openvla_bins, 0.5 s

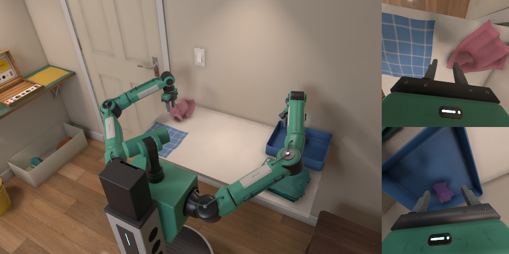R 552 7 1609, 13 72 68, -66 -45 60, 80. L -125 -121 1856, 5 77 64, 52 -56 64, 41. Base. Camera 1952, -5 -78 -63

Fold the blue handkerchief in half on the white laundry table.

49 110 128 119 163 174 169 128 128 128 128 128 128 94 128 128 128
